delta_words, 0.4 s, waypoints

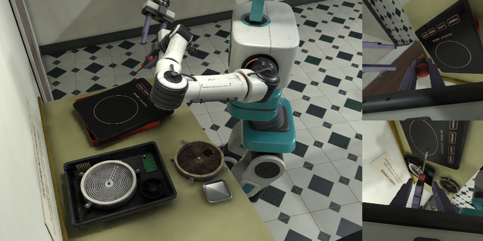R -121 751 1272, -21 56 -80, 84 53 14, 54. L -122 770 1174, -48 71 51, 1 59 -81, 27. Base. Camera 1035, 0 68 74, 100 0 0

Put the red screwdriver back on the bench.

R left 1 up 1 away 4 tipnear 1 cw 1 tipright 2 open 3 L right 1 up 1 away 6 tipaway 0 close 27 B500500500
